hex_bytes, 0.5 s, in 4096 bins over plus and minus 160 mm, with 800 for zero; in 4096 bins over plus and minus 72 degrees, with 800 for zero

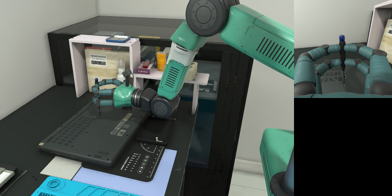R -175 359 803, -91 0 41, 41 1 91, 5, tips 18 -11 130, 18 10 130, -18 10 130, -18 -11 130. Camera 1280, 0 44 90, 100 0 0

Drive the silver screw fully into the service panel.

8017DB7EBA768077F9FFF800800800800800800800800800800800800
